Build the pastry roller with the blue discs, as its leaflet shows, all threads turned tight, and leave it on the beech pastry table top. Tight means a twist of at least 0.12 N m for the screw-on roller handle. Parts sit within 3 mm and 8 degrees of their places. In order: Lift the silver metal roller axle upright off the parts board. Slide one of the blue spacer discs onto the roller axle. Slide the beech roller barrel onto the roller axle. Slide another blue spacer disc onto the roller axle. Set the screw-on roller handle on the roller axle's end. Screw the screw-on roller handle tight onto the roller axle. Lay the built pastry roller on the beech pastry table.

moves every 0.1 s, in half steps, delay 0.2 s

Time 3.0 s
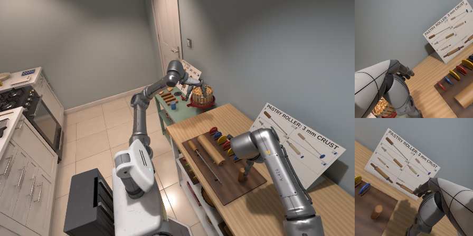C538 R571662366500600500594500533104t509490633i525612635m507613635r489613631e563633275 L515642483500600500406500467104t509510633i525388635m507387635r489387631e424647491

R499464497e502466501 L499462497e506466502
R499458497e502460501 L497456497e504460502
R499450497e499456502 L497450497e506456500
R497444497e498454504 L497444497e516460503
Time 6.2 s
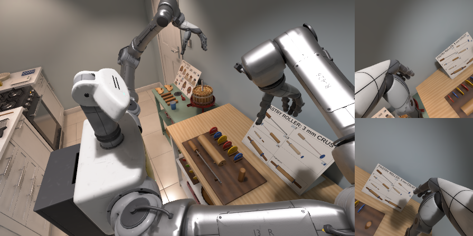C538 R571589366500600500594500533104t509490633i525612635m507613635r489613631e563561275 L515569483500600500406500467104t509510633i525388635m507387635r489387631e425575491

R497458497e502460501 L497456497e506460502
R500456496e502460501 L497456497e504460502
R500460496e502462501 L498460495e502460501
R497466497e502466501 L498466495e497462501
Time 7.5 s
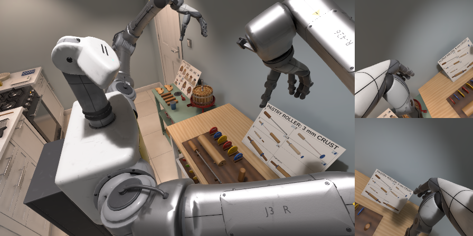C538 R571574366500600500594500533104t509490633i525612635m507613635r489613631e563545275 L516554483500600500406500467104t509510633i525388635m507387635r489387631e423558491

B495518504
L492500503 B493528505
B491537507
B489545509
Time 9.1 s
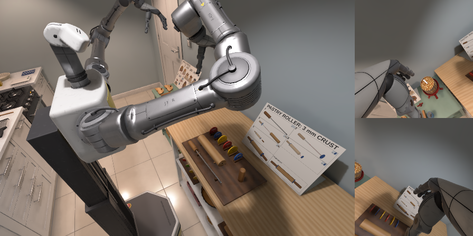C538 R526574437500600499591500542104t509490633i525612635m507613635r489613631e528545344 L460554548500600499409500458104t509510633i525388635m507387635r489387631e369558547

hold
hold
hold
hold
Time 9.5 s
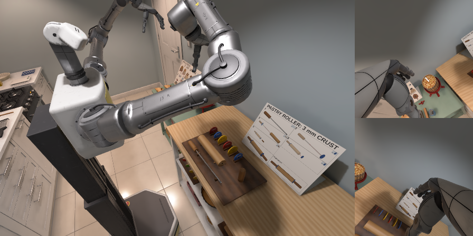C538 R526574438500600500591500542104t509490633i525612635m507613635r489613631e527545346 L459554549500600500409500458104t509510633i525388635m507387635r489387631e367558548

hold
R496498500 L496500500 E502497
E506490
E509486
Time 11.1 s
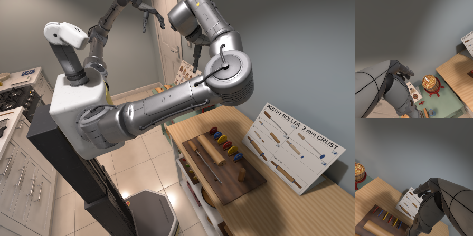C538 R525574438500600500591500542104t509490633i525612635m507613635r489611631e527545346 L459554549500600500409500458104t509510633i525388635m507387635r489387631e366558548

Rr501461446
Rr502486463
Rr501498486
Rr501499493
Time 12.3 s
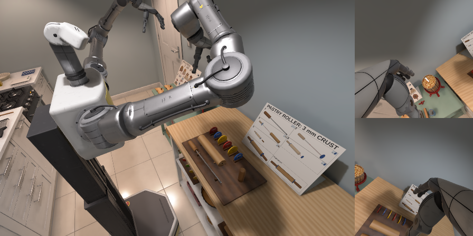C538 R526578439490599506595508531104t509490633i526612635m507613635r489544571e527548345 L459554549500600500409500458104t509510633i525388635m507387635r489387631e367558548

R516546500519554539500e508528491
R519550499519562543500e507528488
R523554500519570546500e507530488
R530558497517578550500e507534483
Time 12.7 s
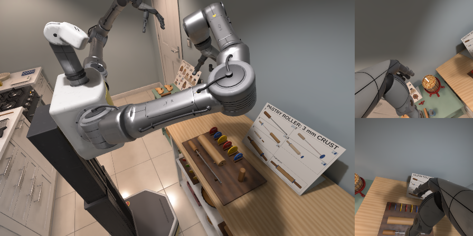C538 R528587441470591527595532499104t509490633i526612635m507613635r489544571e529553342 L459554549500600500409500458104t509510633i525388635m507387635r489387631e366558548

R536564494515586553500e507538483
R542568488512594554500e507538481
R546572481510600554500e505538480
R549574476504606556500e504542477
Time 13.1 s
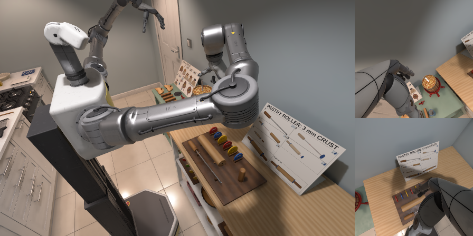C538 R535600442464573558562565456104t509490633i526612635m507613635r489544571e530560338 L459554549500600500409500458104t509510633i525388635m507387635r489387631e366558548

R552578468499610557500e503540479
R554584460494612557500e502536478
R552588452492614558500e502542478
R549586445488614556500e500542477
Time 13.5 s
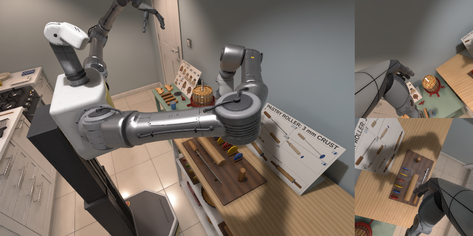C538 R549618437498562578474575439104t509490633i526612635m507613635r489544571e530568333 L459554549500600500409500458104t509510633i525388635m507387635r489387631e366558548

R545586439484612555500e499538478
R540586436482608554500e497536477
R533582436483604553500e495534476
R527578435481600552500e495534481
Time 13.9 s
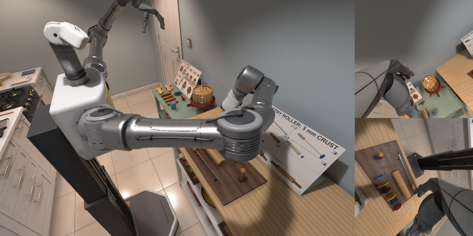C538 R559635426526574562416550476104t509490633i526612635m506613635r489544571e530575327 L459554549500600500409500458104t509510633i525388635m507387635r489387631e366557547

R524570435481596549500e496530479
R520564438481588544500
R516560442483580541500
R514550448483572537500
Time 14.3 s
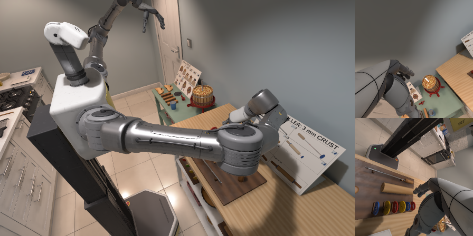C538 R565653411528592528409516539104t509490633i526612635m506613635r489544571e529582322 L459554549500600500409500458104t509510633i525388635m507387635r489387631e366558548

R511544453486564531500
R509536461489554526500
R506530466490544522500
R504522474493534517500
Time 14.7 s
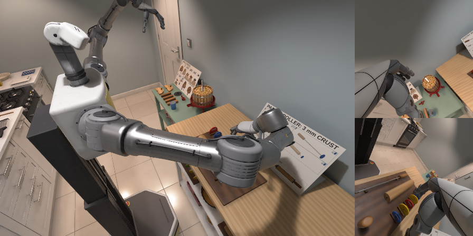C538 R568664400511599506439502579104t509490633i526612635m507613635r489544571e527586318 L459554549500600500409500458104t509510633i525388635m507387635r489387631e366558548

R503512483496522511500
R501506491497512505500
R498502496
hold
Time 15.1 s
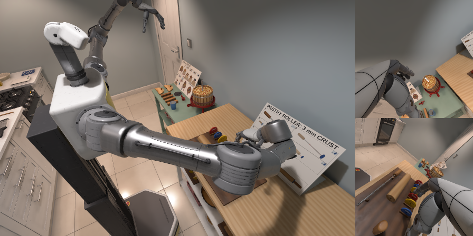C538 R568668395500600500458500591104t509490633i526612635m506613635r489544571e527588316 L459554549500600500409500458104t509510633i525388635m507387635r489387631e366558548

hold
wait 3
R497496498
hold
hold
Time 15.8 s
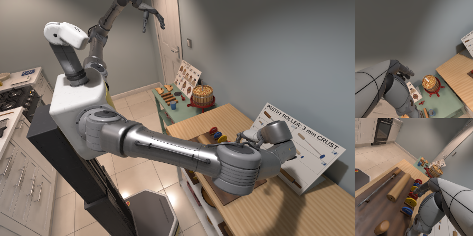C538 R568669395500600500458500591104t509490633i526612635m506613635r489544571e526587316 L459554549500600500409500458104t509510633i525388635m507387635r489387631e366558548

Rt500502501i500499500 L498500496
Rt501506501i500496501m500496500 L499508490t501496501i500504501m500504500r500504500
Rt501509501i500493500m500493500 L504518481t501493501i500507501m500507500r500507500
Rt502510500i500490500m500490500 L508532470t502490500i500510500m500510500r500510500
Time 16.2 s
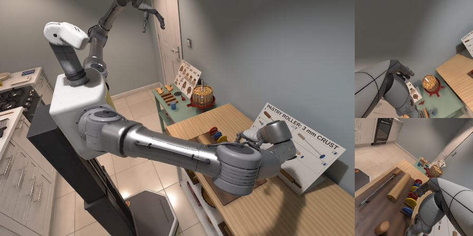C538 R568668395500600500458500591104t509491633i526610635m506612635r489544571e526587316 L459555548500600500409500458104t509509633i525389635m507388635r489388631e366558548

Rt501507500i500490500m500489500 L514546460499500497500t502490500i500510500m500511500r500511500
Ri500490500m500489500 L519560451t502490500i500510500m500511500r500511500
Rt500502499i500490500m500489500 L523570446498502499500t502490500i500510500m500511500r500511500
Rt501506500i500489500m500489500 L526576444496504500500t502490500i500510500m500511500r500511500
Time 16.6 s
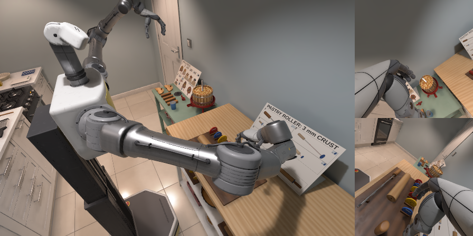C538 R568668395500600500458500591079t511502634i526596636m506597635r489544571e526587316 L463566539501600500409500458076t511495634i525403636m506403635r489403631e364560547

Rt501509500i500489500m500489500 L530578446495506501500t502490500i500510500m500511500r500511500
Rt502510500i500489500m500489500 L532580449492508502500t502490500i500510500m500510500r500510500
Rt502509500i500489500m500489500 L533582452489508503500t501497500i500504500m500505500r500505500
Rt502510500i500489500m500489500 L535582453488508505500t500498500i500504500m500504500r500503500
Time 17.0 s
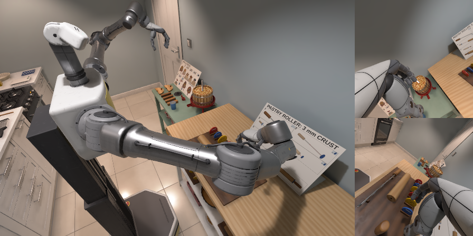C538 R568668395500600500458500591058t512510634i526584636m506585635r489544571e526587316 L469581529499600496408498462053t513484634i525415636m506415635r489415631e369567550

Rt502510500i500489500m500489500 L536580454486510504500t500502500m500501500
Rt502510500i500494500m500495500 L539580453485508505500t500495499i500505499m500502499
Rt502510500i500496500m500495500 L541582454485508505500t500499500i500501500m500501500r500501500
Rt500501500m500499500 L542580453484506504500t500499500i500501500
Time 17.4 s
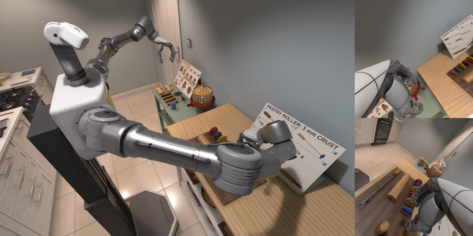C538 R568668395500600500458500591033t514522634i526571636m506572635r489544571e526587316 L477599519495599487406491468048t513483634i525419636m506418635r489418631e380579553

Rt500507498i499494498m500494498r500500499 L542580453485504503500t500493500i500503500m500502500
Rt500501500i500499500m500499500r500499500 L539578449485502503500t500498500i500499500m500499500
Rt501504500i500501500 L538578448487502502500m500499500
Rt500502501r500500501 L537578445488500500500
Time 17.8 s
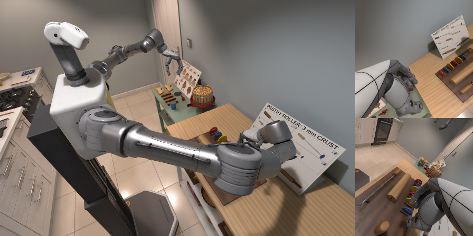C538 R568668395500600500458500591023t515529633i525567635m506568634r489544571e526587316 L487617508490597476405484473040t514477634i525421635m506420635r489418631e391593552

Rt500505499i500498499m500498499 L534576441492498498500
Rt501513496i499493498m500494497r500501497 L532576438495496497500
Rt500501500i500501500m501500500r500500499 L527574435498494496500
Rm500503501r500500501 L524574431501492494500
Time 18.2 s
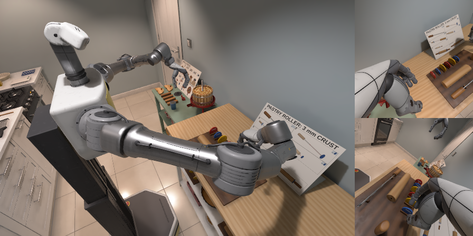C538 R568668395500600500458500591017t516534633i525566634m506567634r489544571e526587316 L495633495490595469405482473044t514479634i525419636m506419635r489418631e401608548

Rm500504502r500500502 L521572429505492491500
Rr500500501 L517572424508492491500
L513572422511492490500
L509572422513492489500
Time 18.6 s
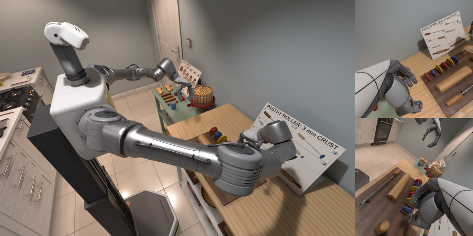C538 R568668394500600500458500591021t516532634i526570635m507570635r489544571e526587316 L500649480496596472406487467044t514479634i525419636m506419635r489418631e410624540

L507572421515492490500
L505572420517492491500
L505572420519494491500
L505574424519494491500
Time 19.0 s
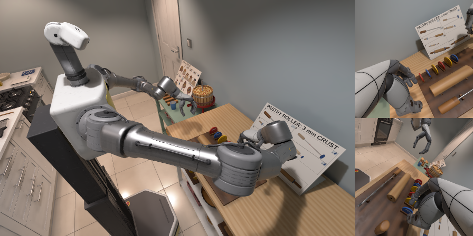C538 R568668394500600500458500591022t515532634i526570635m507570635r489544571e526587316 L503665464504598482408497461044t514479634i525419636m506419635r489418631e419640527

L505574429517496491500e531550432
Re502498508 L504572438514496492500e523540441
L504570449513498494500e514534448
L503570463509498496500e505528459
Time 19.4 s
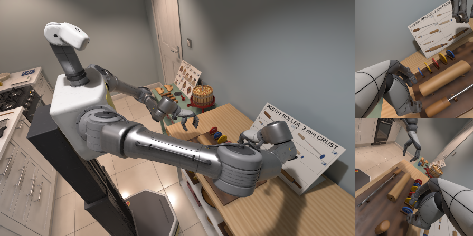C538 R568669394500600500458500591022t515532634i526570635m507570635r489544571e526587316 L504681449511599495410508458044t514479634i525419636m506419635r489418631e425651512

R496498500 L505566475504500498500e498522471
L504558489501500498500e494514483
L504546498e493510491
L502534501e495506497
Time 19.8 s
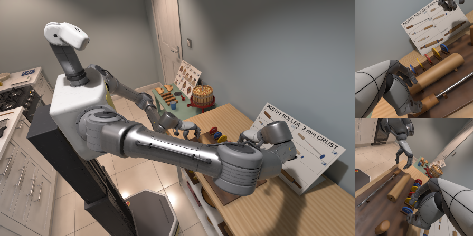C538 R568668394500600500458500591022t515532634i526570635m507570635r489544571e526586316 L506695443513599500410512458044t514479634i525419636m506419635r489418631e426656505

L501522503
L499510502
hold
hold
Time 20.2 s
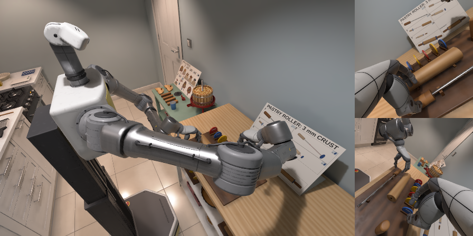C538 R568668394500600500458500591022t515532634i526570635m507570635r489544571e526586316 L507701443513599500410512458044t514479634i525419636m506419635r489418631e425658504

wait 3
R495498504 L495496501
hold
R496496502
hold
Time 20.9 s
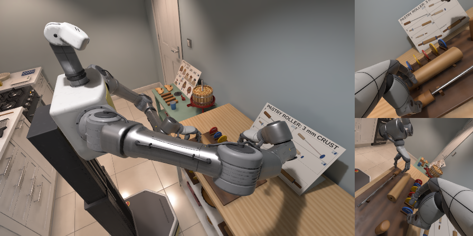C538 R568668394500600500458500591022t515532634i526570635m507570635r489544571e527586316 L507700443513599500410512458044t514479634i525419636m506419635r489418631e424658504

hold
L497508501
L497518498
L497530498
